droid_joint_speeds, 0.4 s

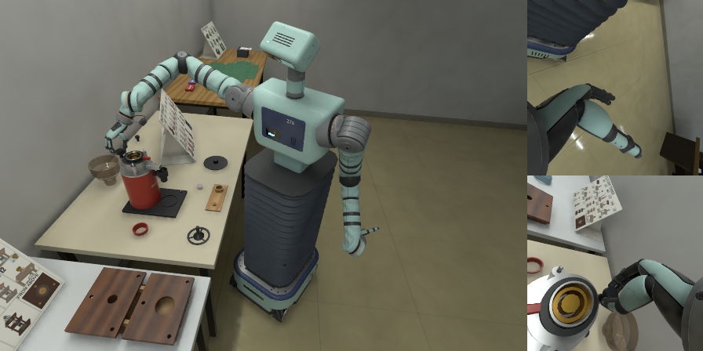R joints 21 108 -30 102 95 -45 48, 459 -523 995, 0 1 -100, 97 -24 0, 18, tips 13 24 104, 17 54 105, 3 55 106. L joints -27 -1 22 82 30 -136 -22, -130 396 652, -89 45 7, 31 49 82, 81, tips 13 10 103, 18 -89 104, 3 -90 105. Torso joints 255. Base. Camera 894 466 1633, -65 -44 -62, -59 81 5

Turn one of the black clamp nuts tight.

[0.06, -0.06, 0.02, 0.09, -0.29, -0.31, 0.71, 0.96, -0.006, -0.025, 0.021, -0.001, 0.013, 0.010, -0.001, 0.007, 0.006, 0.00, 0.00, 0.00, 0.00, 0.00, 0.00, 0.00, 0.00, 0.000, 0.000, 0.000, 0.000, 0.000, 0.000, 0.000, 0.000, 0.000, 0.000, 0.000, 0.000, 0.000]
